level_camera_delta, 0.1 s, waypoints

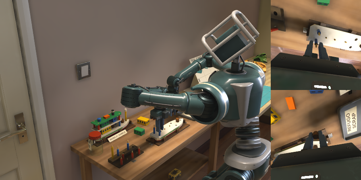R 209 755 1545, -1 100 1, 81 0 58, 19. L 114 736 1323, -1 100 0, 68 0 73, 20. Base. Camera 817, -1 36 93, 100 2 0

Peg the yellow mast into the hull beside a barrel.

R492485466500494500481 L494471495499500499500 B500500500
